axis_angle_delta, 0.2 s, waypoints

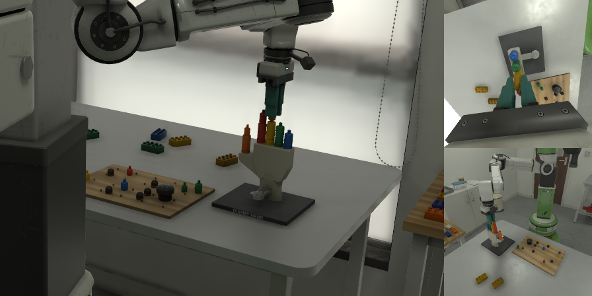R 831 -266 235, -1 -1 -100, -93 38 0, 16. Base. Camera -856 -366 651, 95 12 -29, 15 -99 6

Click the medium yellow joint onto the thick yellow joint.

position: 0.0 0.1 -1.4; rotation: 0.07 -0.04 -1.00 6.0; gripper: 0.0
base: 0.0 0.0 0.0
